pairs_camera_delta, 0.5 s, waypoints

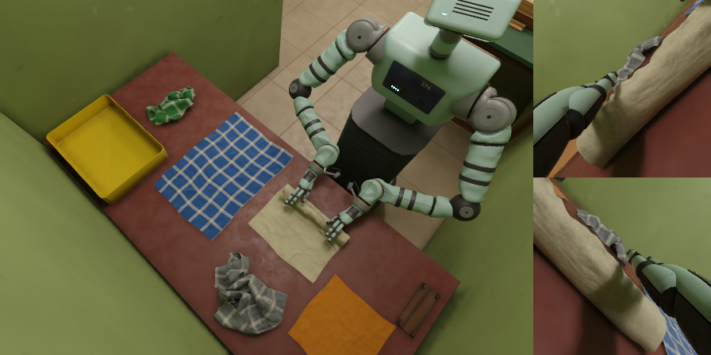R 128 72 1240, -32 66 69, -61 41 -68, 24, tips 46 87 62, 22 120 81, 4 127 88. L 266 192 1191, -31 66 68, 61 -42 68, 25, tips 47 -87 62, 23 -122 80, 4 -129 85. Base. Camera 1178, 1 -40 -91

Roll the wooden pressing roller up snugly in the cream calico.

R: position x=+1 y=+2 z=+9 rotation rx=-0.6 ry=-0.4 rz=+0.2 grip=+1 thumb thumb_x=-1 thumb_y=+1 thumb_z=+0 index index_x=+0 index_y=+0 index_z=+0 middle middle_x=+0 middle_y=+2 middle_z=-4 | L: position x=+1 y=+2 z=+8 rotation rx=-0.5 ry=-0.2 rz=+0.1 grip=+1 thumb thumb_x=-1 thumb_y=+0 thumb_z=+0 index index_x=+0 index_y=+0 index_z=+0 middle middle_x=+0 middle_y=+1 middle_z=+1 | base forward=+0 left=+0 turn_left=+0.0
